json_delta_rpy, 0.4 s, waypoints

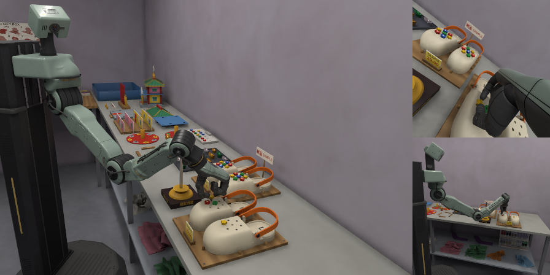R 744 -218 91, 0 0 -100, 85 52 0, 5, tips 22 38 129, 24 71 131, 8 53 78, -14 51 69. Base. Camera 836 -1219 667, -12 94 -33, 99 14 4

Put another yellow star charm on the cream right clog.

{"arm": {"position": {"x": 1.1, "y": 0.0, "z": 1.0}, "rotation": {"roll": 0.1, "pitch": 0.0, "yaw": -3.7}, "grip": 0.00, "thumb": {"thumb_x": 0.8, "thumb_y": 5.0, "thumb_z": -2.1}, "index": {"index_x": 0.5, "index_y": -4.0, "index_z": -1.9}, "middle": {"middle_x": 0.0, "middle_y": 0.0, "middle_z": -0.1}, "ring": {"ring_x": 0.0, "ring_y": 0.0, "ring_z": -0.1}}}
